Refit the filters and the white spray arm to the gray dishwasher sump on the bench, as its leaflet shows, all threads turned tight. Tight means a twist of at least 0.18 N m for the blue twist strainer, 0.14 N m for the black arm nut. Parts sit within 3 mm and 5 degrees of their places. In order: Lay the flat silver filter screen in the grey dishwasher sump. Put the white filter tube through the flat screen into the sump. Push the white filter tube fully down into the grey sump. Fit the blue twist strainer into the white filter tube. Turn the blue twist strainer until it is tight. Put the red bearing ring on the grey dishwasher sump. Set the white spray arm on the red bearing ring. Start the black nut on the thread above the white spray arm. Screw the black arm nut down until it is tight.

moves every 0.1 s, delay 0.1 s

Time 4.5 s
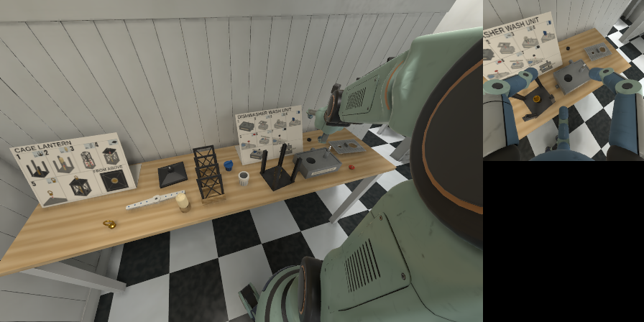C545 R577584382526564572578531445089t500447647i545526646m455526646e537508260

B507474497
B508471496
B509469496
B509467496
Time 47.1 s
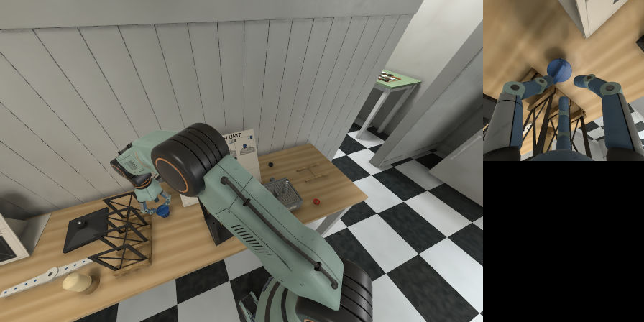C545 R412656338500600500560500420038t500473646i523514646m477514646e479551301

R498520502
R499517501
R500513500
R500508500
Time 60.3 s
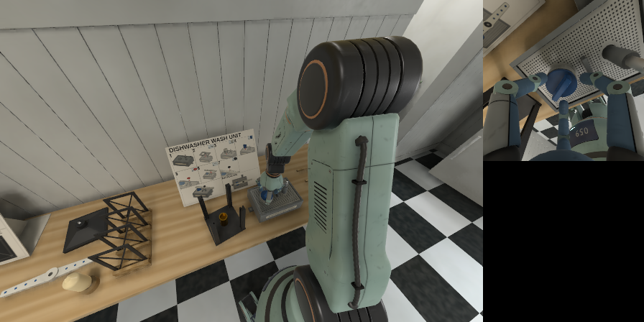C545 R531657352499600501575501434059t500463647i533519646m469518646e535521304

Ri499499500
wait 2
R500500500500477500500
R500499500500455499500
R500499499501446499500
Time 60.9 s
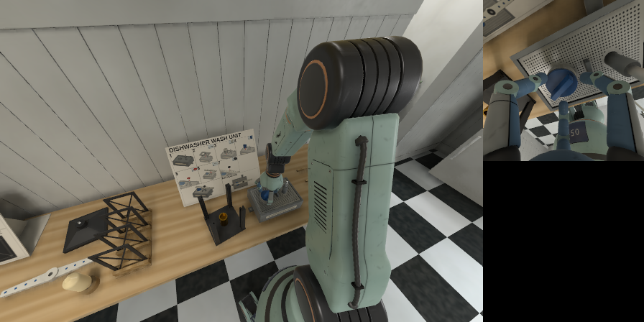C545 R531657352499600500583501445059t500463647i533519647m468519646e535521304

R499499499501446500500
R499499500500446500500
R500499500500445499500
R500499500501445499500
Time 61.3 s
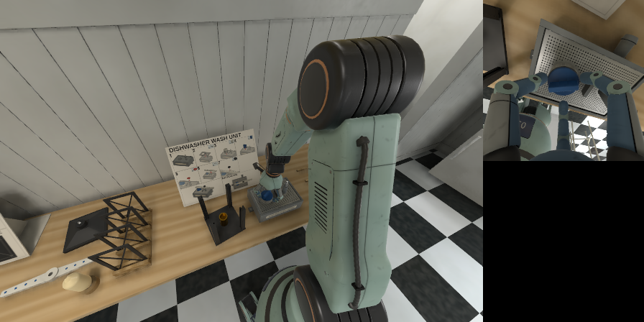C545 R530656351499600500598501522059t500463647i533519647m468519646e535520304

R500499500501446499500t500504500i496498500m504498501
R500500500500446499500t500509498i490494498m509495498
R500500500500449500500t500505500i496498500m503498500
R500500500500468500500t500505500i492495500m505497500
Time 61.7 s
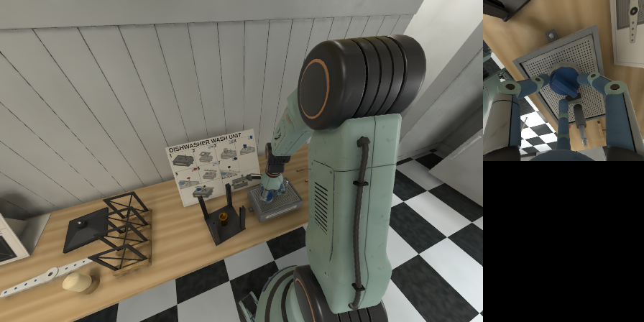C545 R530656351499600500542500591046t500469646i527515646m473516646e535520303

R500500500500488500500t500503501i497499501m502499501
Rt500505500i496498500m503498500
Rt500505500i497498500m504498500
Rt500503500m504498500
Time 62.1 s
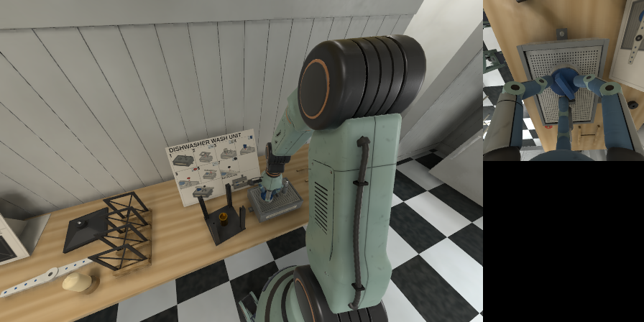C545 R530656351499600500523500597038t500474647i523513646m476514646e535520303

Rt500506498i493496498m507496498
Rt500514494i483490492m516490492
Rt500504501i497498501m503498501
Ri501500503m499501503
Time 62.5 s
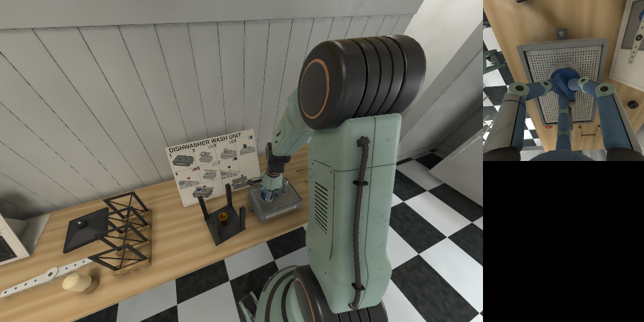C545 R530656351499600500524500597015t500483644i513507643m487507642e535520303

Rt500500503i506503503m493505504
Rt500504500
Rt500506499i503502500
Rt500506499
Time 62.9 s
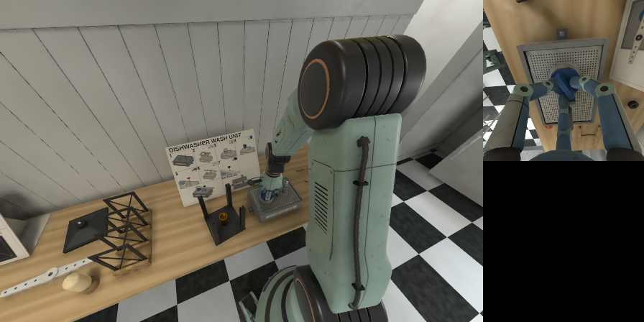C545 R530656351499600500524500597024t500483647i518510647m480511647e535520303

Rt500506500
Rt500506500
Rt500507499
Rt500508499
Rt500507498i499500500m501499499
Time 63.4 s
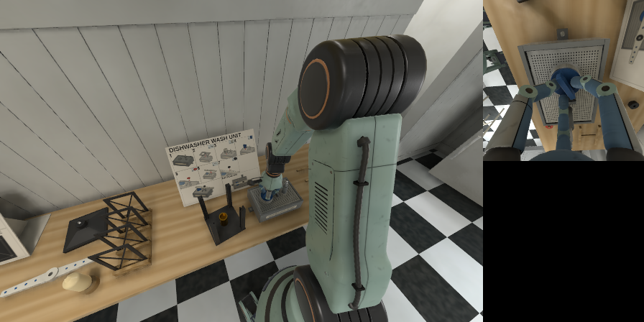C545 R530656351499600500524500597023t500487648i519511647m480512647e535520304

Rt500516491i484491492m517490492
Rt500526483i471483481m530483481
Rt500532475i466480471m534480472
Rm523489482
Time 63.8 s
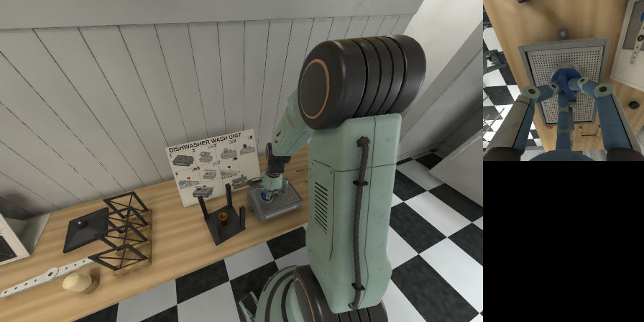C545 R530656351499600500524500597005t500493646i514508644m492503641e535520304

Rt500531477i467479471m521492485
Rt500530478
Ri468478471
hold
R500499503501503500500i468477471m522493485
R499499502501513500500
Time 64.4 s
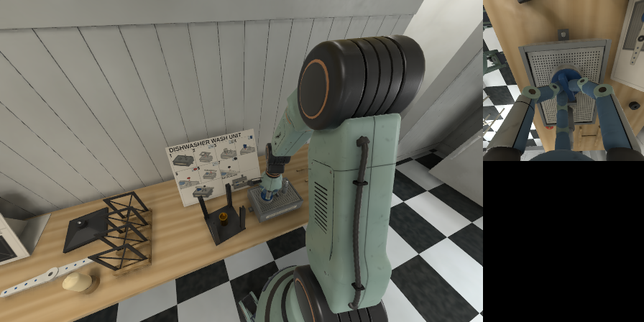C545 R530656351499600500524501597003t500494646i513509644m494501640e535520304

R499499502500524500500
R499499503500530500500t501530478i469477472m524489480
R498499503500532500500
R498499503500532501500
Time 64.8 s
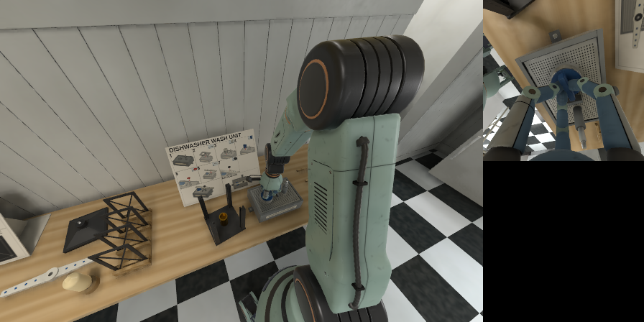C545 R530656351499600500551501586003t500493646i513508644m494501640e534520304

R499499503501531501500
R499499503501529500500
R499499503500527500500
R499499503500527500500
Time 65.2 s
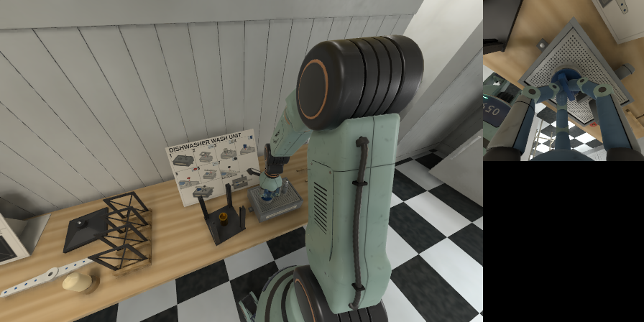C545 R529656351499600500584501555003t500493646i513508644m494501640e534520304

R499499503500527500500
R499499503500526501500
R499499503500526501500
R500499504501526500500
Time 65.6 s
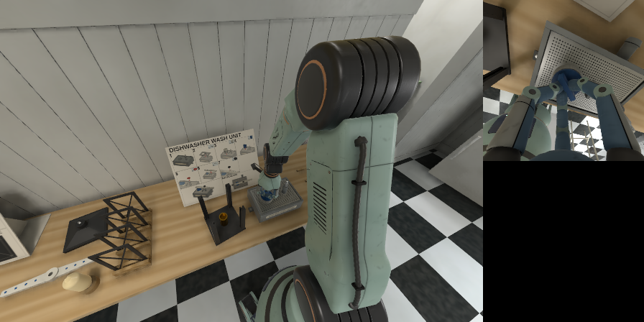C545 R529656351499600500598501519003t500494646i513508644m494501640e534520304

R500499504501526500500
R500499504500527500500t500530477i467481472
R500499505500527500500
R500499505500527500500
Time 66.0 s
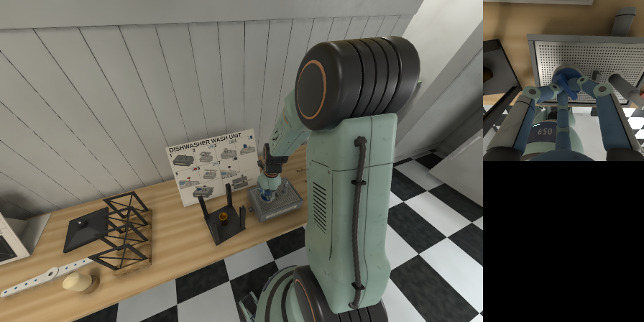C545 R528656351499600500598501481003t500494646i514507644m495502640e534521304

R501499505501526500500
R501500501500499500500
R501500501
hold
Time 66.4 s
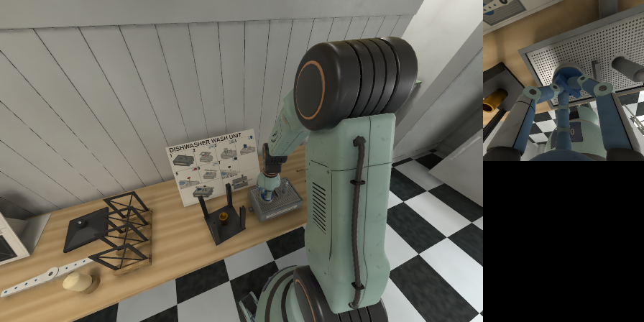C545 R528656352499600500591501459003t500495646i516507645m495503640e534521304

hold
hold
R501500501500511500500
R501500502500520500500
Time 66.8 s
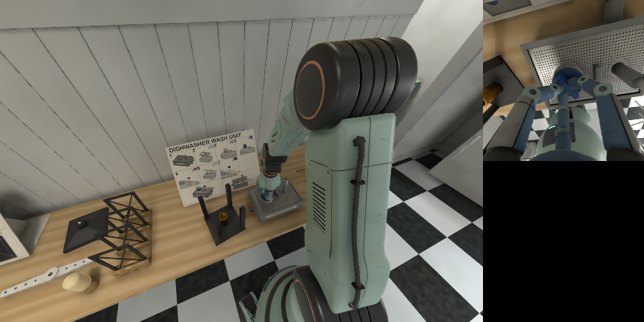C545 R528656351499600499593501462003t500495646i516507645m495503640e534521304

R501500502500515500500
hold
hold
R501500501500500500500
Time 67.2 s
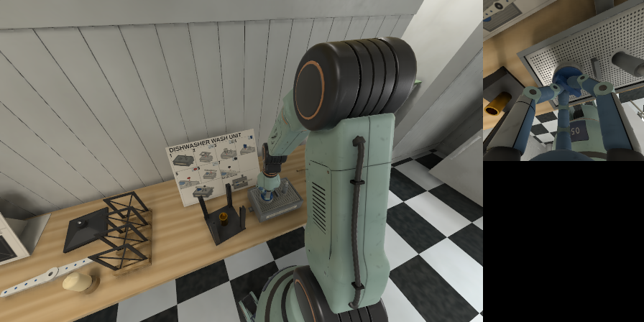C545 R528656351499600499585500448003t500495646i517505645m495503640e534521304

hold
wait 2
R500500500500500500500
hold
hold
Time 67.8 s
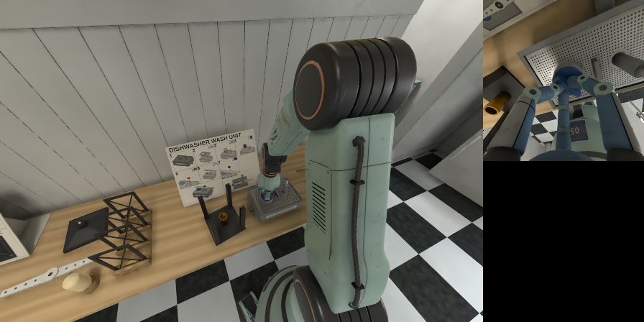C545 R528656351499600499586500449003t500495645i517505645m495503640e533521304

Rt500528478m522488480
Rt500527478m521488479
Rt500522482i467485477m517491484
Rt500504493i482493490m503499496
Rt500484500i499503500m487509505
Rt500479502i505506502m482512507
Rt500479503i505507503
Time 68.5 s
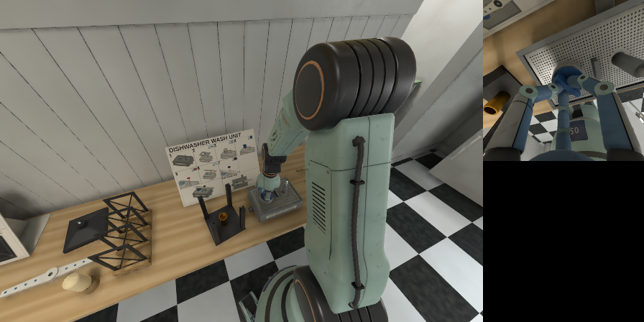C545 R528657351500600499586500449008t500491644i519505644m493504640e533521304

Rt500484503i504507502m491505503
Rt500495501i501504501m497501501
Rt500502500i499501500
Rt500505499m500499500
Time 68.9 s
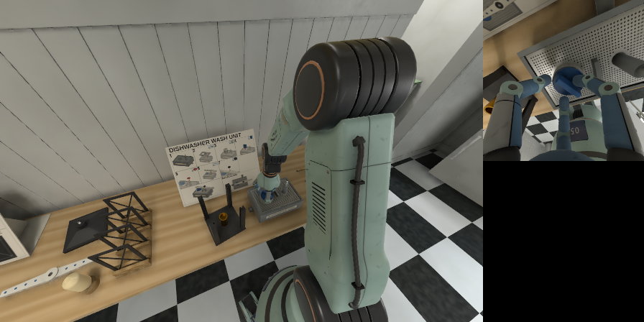C545 R528656351499600499586500448040t500469647i523513647m478514646e533521304

hold
Rt500502500
Rt500502500m501499500
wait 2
R500499500
R501492501500501500500
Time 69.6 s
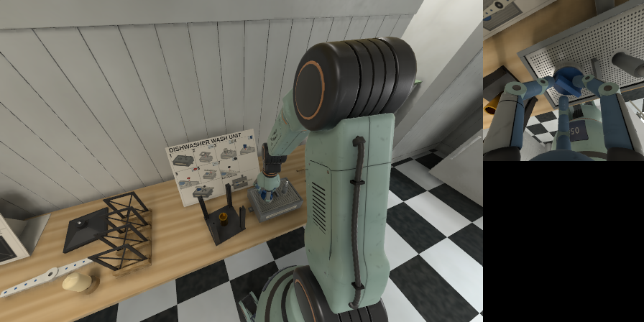C545 R528656351499600499586500448034t500475646i522513647m478513646e533521304

R503482502501501500500t500494500i505503499m495503500
R508470502505502500500t500493500i506503499m494503500
R515463504510503499500t500494500i505503500
R531464507519505498500
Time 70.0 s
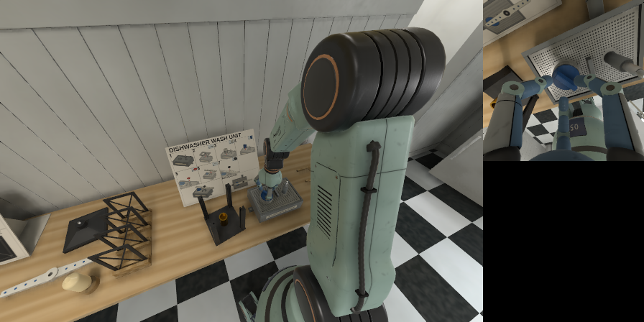C545 R529649352499600502585502447042t500471646i525515646m475515646e535517297

R547471509527508497500
R558482508527511496500
R564492506522514495500
R566504501511518496500
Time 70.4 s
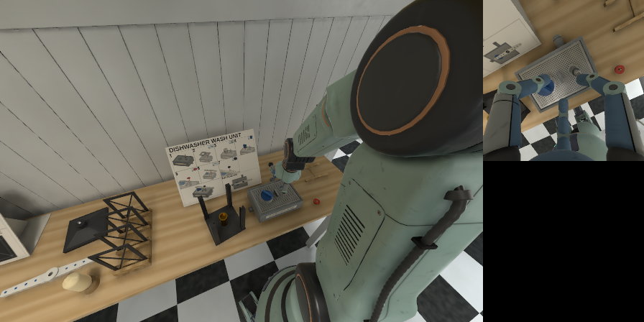C545 R544637356503595531580516442047t500468646i527516647m473516646e539511279

R566514497499522500500
R566525497488526505500
R562533498481528510500
R553536498479527513500
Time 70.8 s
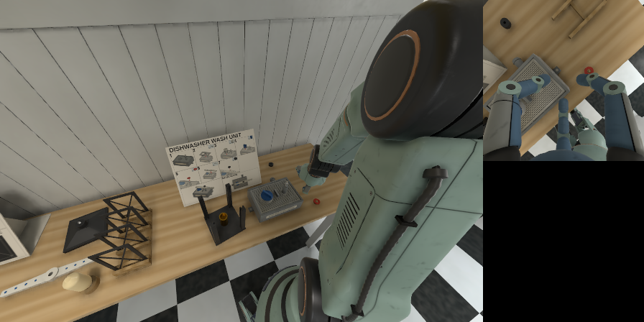C545 R574641356516593533557519420048t500468646i527516647m473516646e545513288

R543536498481525514500
R529535499486518511500
R517534499492511507500
R507526500497505503500
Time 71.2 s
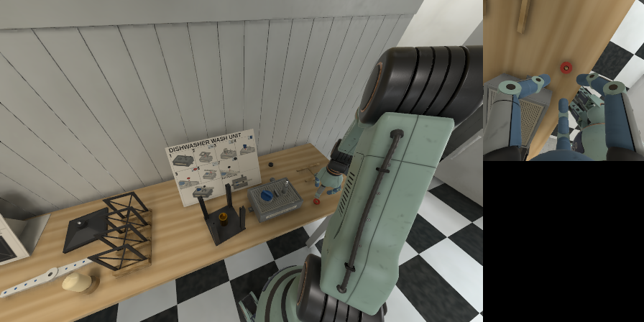C545 R592657354503600503523502403048t500468646i527516647m473516646e561524309

R502517500499502501500
R500508500
hold
hold
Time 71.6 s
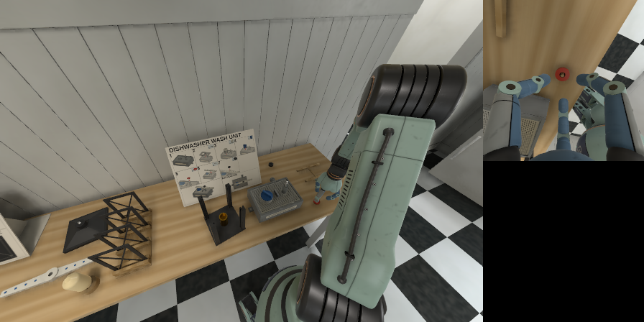C545 R594665354500600500518500402048t500468646i527516647m473516646e566530315

hold
R500507500
R499514501
R499517501
R499518501
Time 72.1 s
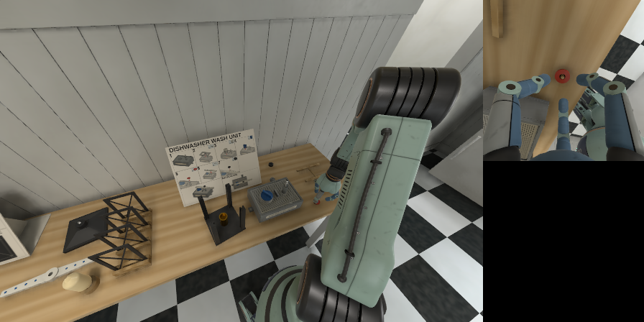C545 R594668355500600500518500402048t500468646i527516647m473516646e566531317

R500518500
R500517500
R500512500
R500507500
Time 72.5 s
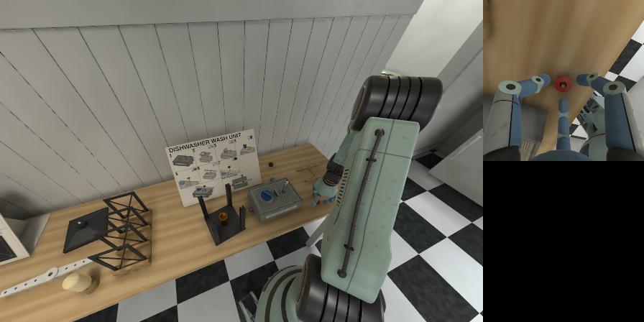C545 R594675355500600500518500402048t500468646i527516647m473516646e569536321

R500503500
hold
hold
Rt500506500i495497500m505497500
Rt500512500i490494500m510494500
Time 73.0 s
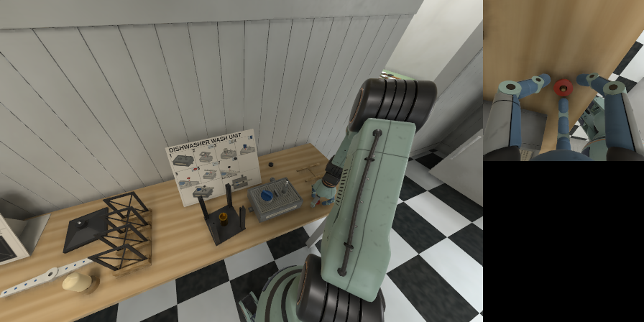C545 R594677355500600500518500402048t500468646i527516647m473516646e569537322

Rt500512500i490494500m510494500
Rt500503499i496497499m504498499
Rt500501500i499499500m501500500
Rt500503499i495498498m504498498
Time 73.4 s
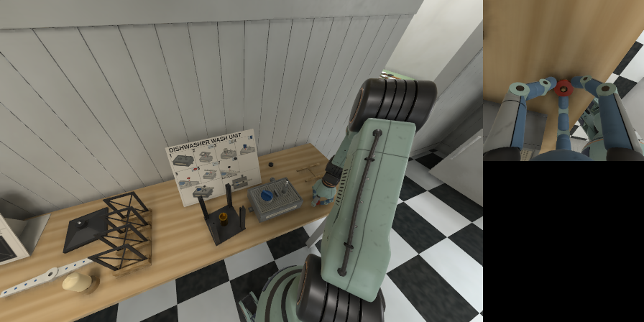C545 R594677355500600500518500402028t500478647i519511647m481511647e569537322

Rt500507498i492496497m508496497
Rt500505498i494496497m507496497
hold
Ri495497498
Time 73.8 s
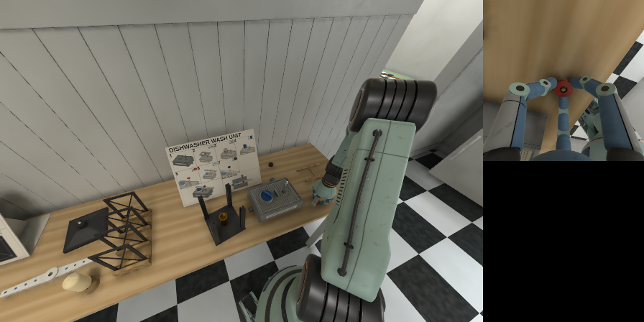C545 R594677355500600500518500402026t500480646i518510646m481511646e569537322

hold
hold
R500492500
R499481500
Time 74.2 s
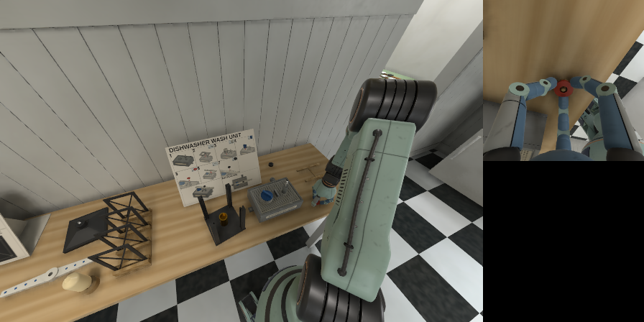C545 R594677355500600500518500402026t500479646i519510646m481511646e569537322

R495468501500498500500
R487459501500494500500
R473454503500487500500
R459453505500481500500t500505498i493497497m507496497
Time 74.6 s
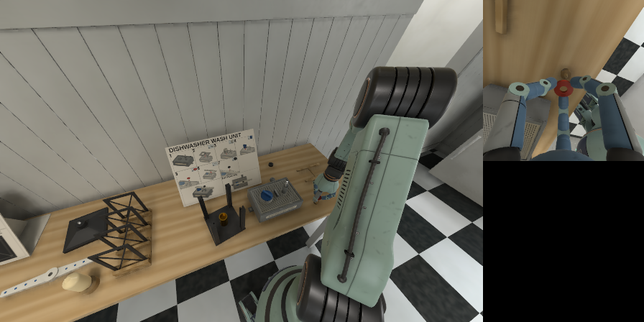C545 R592667355500600500521500402026t500479646i519510646m481511646e564529315

R451456507499478500500i492497497m508495497
R448459507499477500500t500506498
R447462508499477501500i492496497
R449467507500479501500m509495496
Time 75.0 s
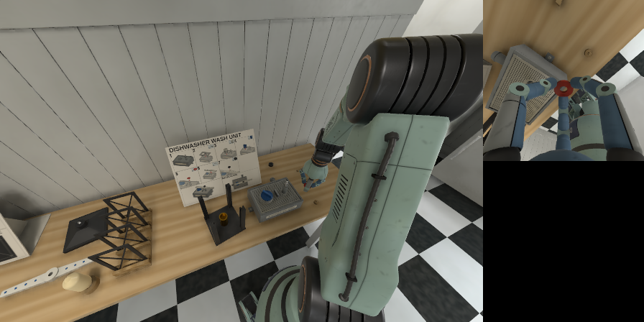C545 R572645358501600500551500414026t500480646i518511646m481511646e550519302

R457483506500483501500
R469501505499488501500
R483511504499493501500
R494512502
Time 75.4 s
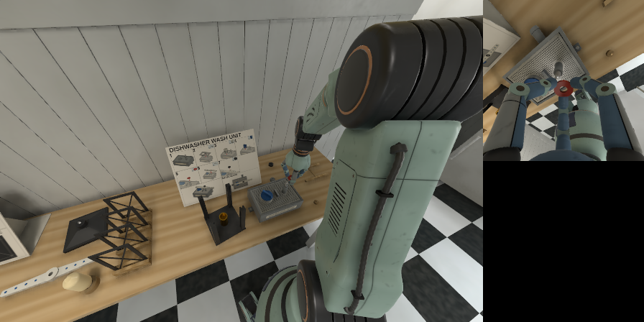C545 R554638360501600500571499430026t500480646i518510646m481511646e543516297

R499508500
hold
hold
hold
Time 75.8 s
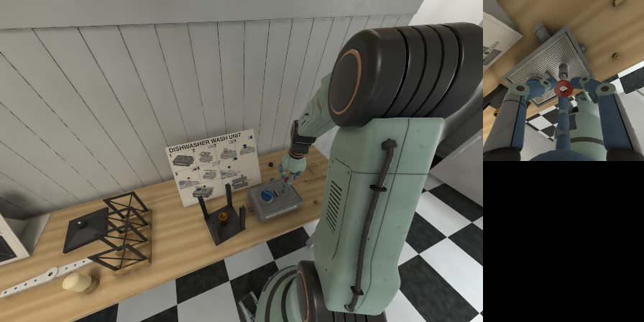C545 R552641361500600500573500431026t500480646i518510646m481511646e542517299

R500503500
R500506501
R500508501
R500508500
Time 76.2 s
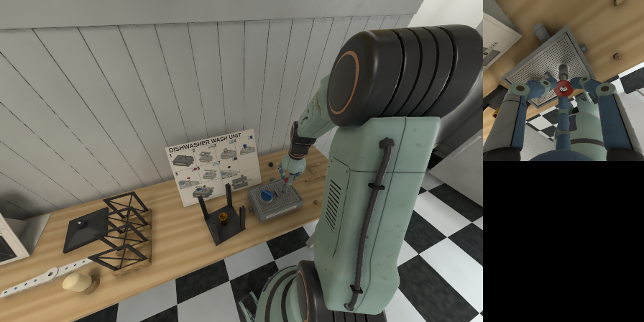C545 R552643361500600500573500431026t500480646i518510646m481511646e543518300

R500508500
R500508500
R500508500
R500508500
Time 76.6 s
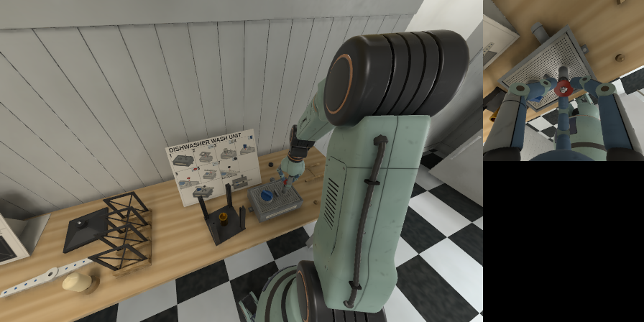C545 R552646361500600500573500431026t500480646i518510646m481511646e543519302

R500509500
R500510500
R500509500
R500507500
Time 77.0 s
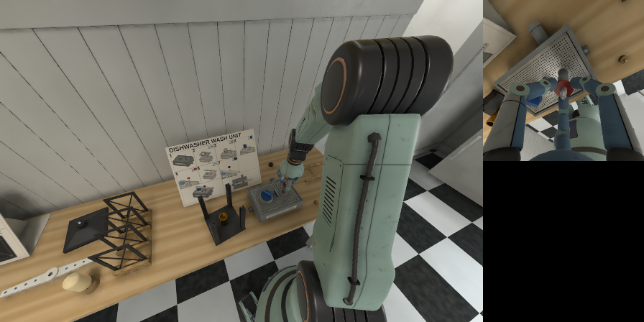C545 R552650361500600500573500431026t500480646i518510646m481511646e543521305

hold
hold
Ri493496497m510496496
hold
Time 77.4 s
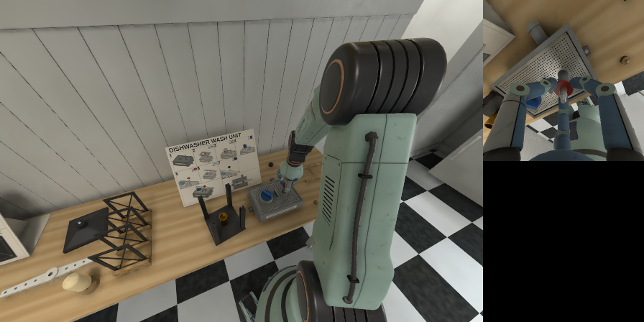C545 R552651361500600500573500431026t500480646i518510646m481511646e543521306

Rt500504498i495497498m507497497
Rt500501499i498499499m502498499
Rt500499500i501501500m499500500
Rt500497500i502502500m497501500
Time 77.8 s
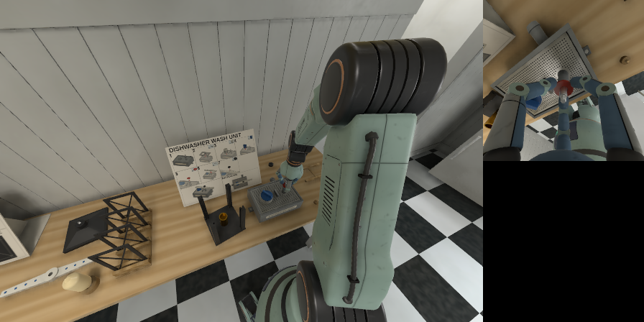C545 R552651361500600500573500431027t500479646i519510646m481511646e543521306

Rt500495500i504503500m495502500
Rt500492500i507504500m493504500
Rm495503500
hold
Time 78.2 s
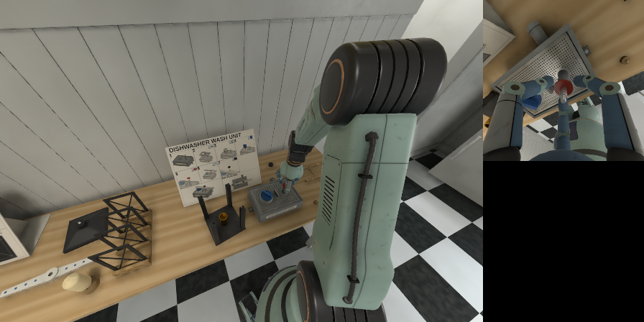C545 R552651361500600500573500431040t500472646i524514646m475514647e543521306

Ri501501500
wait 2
R500492500
R499483500
R498471501502499500500
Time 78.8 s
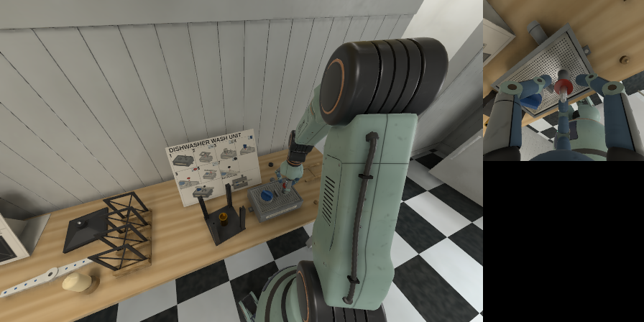C545 R552650361500600500573500431044t500470646i526515647m473515646e543521305

R494461502505496499500t500493500i506503500m495503500
R482458505514490497500t500489500i509505500m491505500
R470462509523484496500
R462470512530480496500
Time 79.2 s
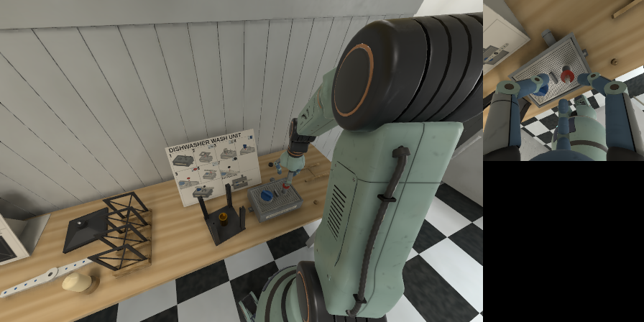C545 R548635362502599510578505437055t500464646i531518647m469517647e540514291

R457478514534478496500
R451481511534476498500
R447481506531476499500
R444481496523477499500
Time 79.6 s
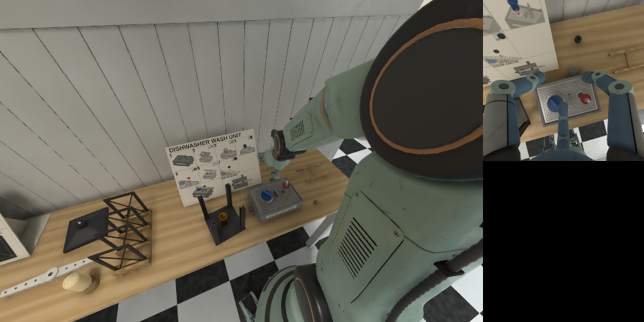C545 R530624369496584555593522472065t500459646i535520647m465520647e538509274

R440482486515477499500
R440484480509477498500
R441486476505478498500
R443488476504479498500
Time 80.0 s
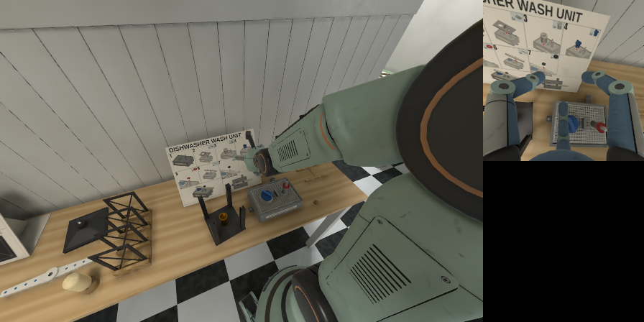C545 R506615365476568570597522511065t500459646i535520647m465520647e540508266

R446489477505479498500
R453492480505482499500
R462494484504486499500
R474497489503490500500
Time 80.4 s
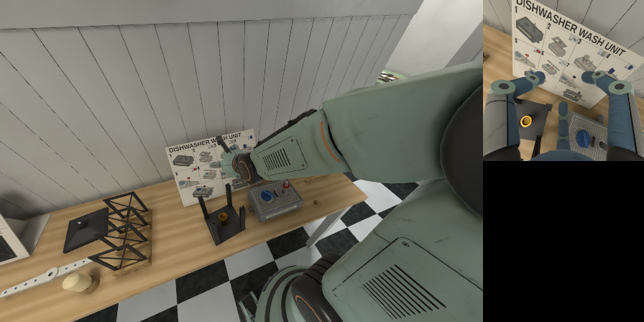C545 R486611357461564566591518537065t500459646i535520647m465520647e542508263

R484498493502494500500
R490499495501496500500
R493500497
hold
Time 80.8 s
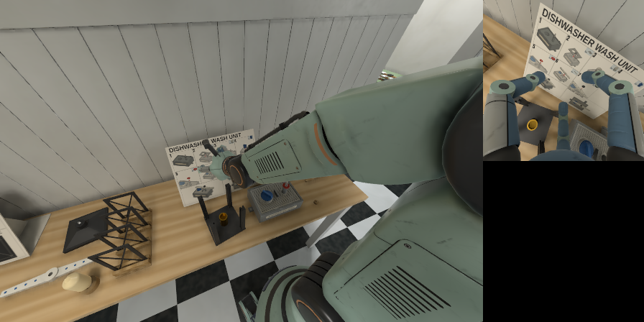C545 R475609352453562563586515550065t500459646i535520647m465520647e542508264

R499500500
hold
hold
hold
B500502500
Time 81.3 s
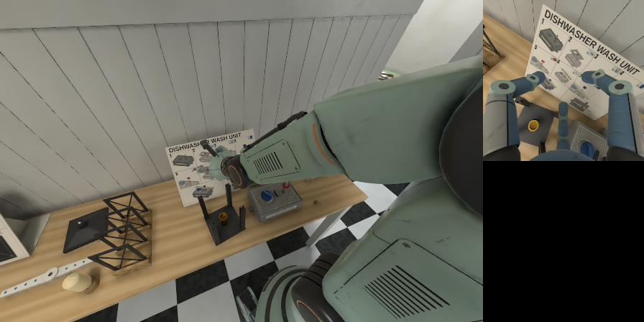C545 R474609352452562562585515550065t500459646i535520647m465520647e542508264

B501506500
B502510500
B502514500
B503518500
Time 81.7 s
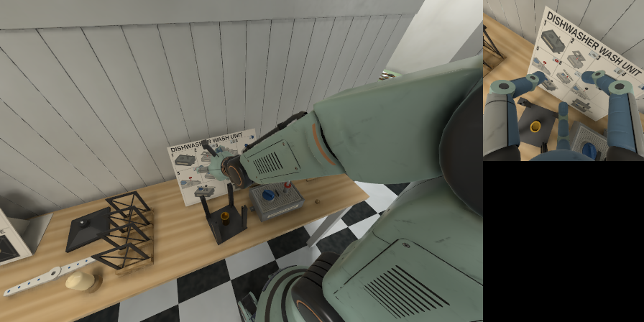C545 R474609352452562562585515550065t500459646i535520647m465520647e542508265

B504522500
B504525500
B504528500
B505531500
